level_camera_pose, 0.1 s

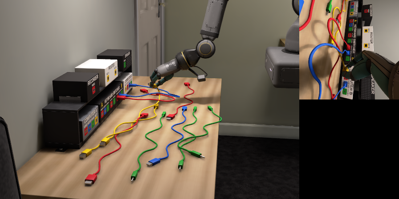R 13 346 1395, -47 73 49, -82 -17 -54, 3, tips 12 28 105, 13 49 106, 5 38 52. Base. Camera 1165, 0 28 96, 100 1 0
R503587599453573549418483446003t500500500i500500500m500500500 B500500500

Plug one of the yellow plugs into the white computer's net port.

R503586600445574539430485430000t503520493i504480492
